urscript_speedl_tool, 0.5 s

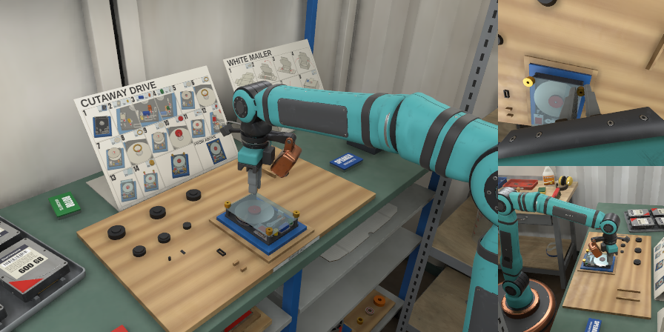R 21 569 870, 1 100 1, 36 -1 93, 14. Base. Camera 647, 1 51 86, 100 -1 0

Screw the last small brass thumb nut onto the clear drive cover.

speedl(in_tool([0.000, -0.001, 0.000, 0.00, 0.01, 0.36]), a=5)
rq_move(233)
set_base([0.000, 0.000, 0.000])
